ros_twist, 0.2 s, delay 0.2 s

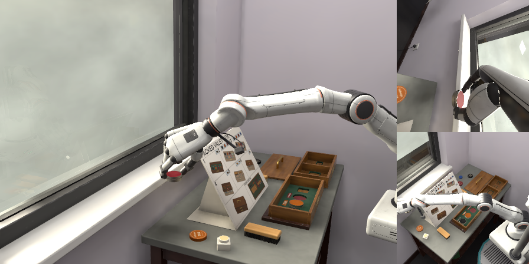R 705 601 215, 54 -21 -81, 38 93 1, 29, tips 21 32 176, 22 102 178, 9 64 89, -14 60 80, -31 60 72. Base. Camera -90 1534 703, 58 -77 -27, -80 -60 1

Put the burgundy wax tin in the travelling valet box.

twist: {linear: {x: -0.002, y: -0.002, z: -0.090}, angular: {x: 0.00, y: 0.00, z: 0.00}}
gripper: {position: 0.014}
thumb: {thumb_x: 0.000, thumb_y: 0.000, thumb_z: 0.000}
index: {index_x: 0.000, index_y: 0.000, index_z: 0.000}
middle: {middle_x: 0.000, middle_y: 0.000, middle_z: 0.000}
ring: {ring_x: 0.000, ring_y: 0.000, ring_z: 0.000}
little: {little_x: 0.000, little_y: 0.000, little_z: 0.000}
cmd_vel: {linear: {x: 0.000, y: 0.000}, angular: {z: 0.00}}
